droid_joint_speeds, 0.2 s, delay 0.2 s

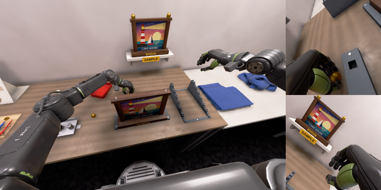R joints 85 92 -75 113 77 -33 19, 508 -398 276, 49 10 -87, 85 17 50, 20, tips 15 29 125, 21 65 126, 4 65 126, -12 65 122, -28 66 109. L joints 74 13 -84 49 104 -53 -48, 607 14 17, 0 0 -100, -30 96 0, 21, tips 15 -27 125, 21 -64 126, 4 -62 126, -13 -63 122, -27 -65 109. Torso joints 436. Base. Camera 101 -15 553, 66 -10 -74, -15 -99 0

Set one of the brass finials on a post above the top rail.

[0.00, 0.00, 0.00, 0.00, 0.01, -0.01, 0.00, 0.79, 0.000, 0.000, 0.000, 0.000, 0.000, 0.000, 0.000, 0.000, 0.000, 0.000, 0.000, 0.000, 0.000, 0.000, 0.000, 0.15, 0.04, -0.16, 0.09, 0.15, 0.01, 0.07, 0.95, 0.005, -0.063, -0.013, 0.000, 0.038, -0.009, 0.005, 0.008, -0.004, 0.000, 0.000, 0.000, 0.000, 0.000, 0.000, -0.002, 0.000, 0.000, 0.00]
